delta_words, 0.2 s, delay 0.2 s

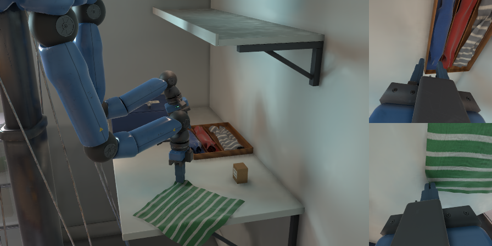R -23 684 1248, 0 100 0, -34 0 -94, 3. L -9 597 1545, 28 96 6, 94 -29 20, 33. Base. Camera 709, 0 35 94, 100 1 0

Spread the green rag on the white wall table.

R left 4 away 42 cw 12 close 3 L left 2 away 5 ccw 1 B500500500
